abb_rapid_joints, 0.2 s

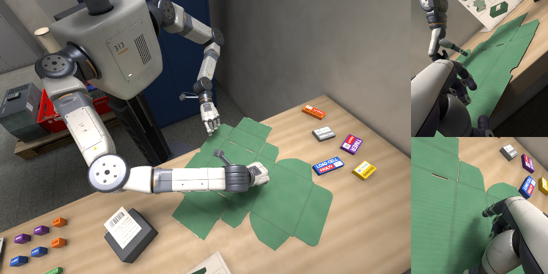R joints 64 25 -78 62 96 -51 -40, 635 -75 39, -6 3 -100, 40 92 0, 71, tips 15 -12 123, 15 105 124, 6 43 75, -10 40 67, -21 39 60. L joints 18 51 -70 126 -10 -31 51, 375 45 28, 29 -31 -91, -62 66 -42, 26, tips 16 -19 106, 16 -76 107, 6 -44 74, -10 -40 66, -22 -39 60. Torso joints 751. Base. Camera 716 -387 726, -39 46 -79, 84 53 -11
T_ROB_R: MoveAbsJ [64.1,25.4,-78.2,62.4,95.7,-50.6,-40.2], vmax, fine, tool0;
T_ROB_R: g_MoveTo 71.3;
T_ROB_R: Set_thumb [15.3,-12.0,122.9];
T_ROB_R: Set_index [15.0,105.4,123.7];
T_ROB_R: Set_middle [6.0,43.1,74.5];
T_ROB_R: Set_ring [-10.0,40.1,66.6];
T_ROB_R: Set_little [-21.4,38.6,60.2];
T_ROB_L: MoveAbsJ [18.3,51.0,-69.9,126.0,-10.4,-30.6,51.1], vmax, fine, tool0;
T_ROB_L: g_MoveTo 26.1;
T_ROB_L: Set_thumb [16.0,-18.6,106.4];
T_ROB_L: Set_index [16.4,-75.7,107.3];
T_ROB_L: Set_middle [5.9,-43.6,74.3];
T_ROB_L: Set_ring [-10.2,-39.9,66.2];
T_ROB_L: Set_little [-21.7,-39.2,60.0];
Set_torso [750.9];
Set_base [0.0,0.0,0.0];

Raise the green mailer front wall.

T_ROB_R: MoveAbsJ [63.5,25.1,-78.3,61.5,96.0,-50.1,-41.1], vmax, fine, tool0;
T_ROB_R: g_MoveTo 71.7;
T_ROB_R: Set_thumb [15.2,-12.1,122.9];
T_ROB_R: Set_index [15.4,105.7,124.2];
T_ROB_R: Set_middle [6.0,43.6,74.6];
T_ROB_R: Set_ring [-10.0,40.2,66.7];
T_ROB_R: Set_little [-21.3,38.7,59.9];
T_ROB_L: MoveAbsJ [16.5,49.5,-69.7,124.6,-12.5,-30.3,51.2], vmax, fine, tool0;
T_ROB_L: g_MoveTo 26.2;
T_ROB_L: Set_thumb [16.0,-18.5,106.3];
T_ROB_L: Set_index [16.2,-76.4,107.5];
T_ROB_L: Set_middle [6.0,-43.8,74.9];
T_ROB_L: Set_ring [-10.6,-40.0,66.2];
T_ROB_L: Set_little [-21.4,-39.3,60.0];
